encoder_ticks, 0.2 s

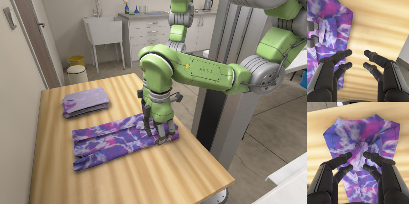R joints -48 -38 49 96 128 138 85, 260 2 57, 0 0 -100, -1 100 0, 25, tips 18 -21 147, 18 20 146, -18 21 146, -18 -21 146. L joints -8 -65 73 98 50 -135 -17, 289 168 108, 0 0 -100, -25 97 0, 28, tips 18 22 146, 18 -22 146, -18 -22 147, -18 22 147. Torso joints 754. Base. Camera 437 542 518, -27 -78 -57, -95 32 1
1503,1620,2610,3140,3500,3616,3018,25,18,-21,147,18,20,146,-18,21,146,-18,-21,146,1953,1311,2878,3166,2621,509,1858,28,18,22,146,18,-22,146,-18,-22,147,-18,22,147,754,0,0,2048

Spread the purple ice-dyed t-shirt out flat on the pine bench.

1503,1632,2581,3145,3520,3588,3052,26,18,-21,147,18,21,146,-18,21,146,-18,-21,146,1953,1311,2878,3166,2621,509,1858,28,18,22,146,18,-22,147,-18,-23,146,-18,22,147,754,0,0,2048
